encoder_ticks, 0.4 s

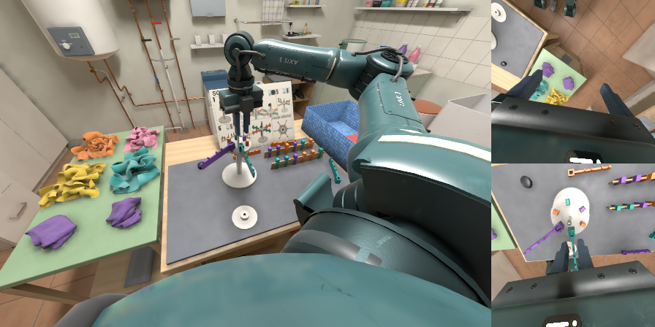R joints 110 67 -99 105 -80 97 55, 425 -339 265, -1 0 -100, -29 -96 0, 18. L joints -26 142 60 87 -44 108 -137, 386 229 506, 0 0 -100, 0 100 0, 110. Torso joints 441. Base. Head -42 44. Camera 90 -55 543, 54 -48 -69, -67 -74 0
3304,2814,919,3247,1142,3157,2671,18,1754,3658,2729,3038,1551,3272,484,110,441,0,0,2048,1571,2549

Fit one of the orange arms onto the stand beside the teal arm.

3242,2719,898,2961,1103,3110,1979,18,1754,3658,2729,3039,1551,3271,484,110,442,0,0,2048,1572,2548
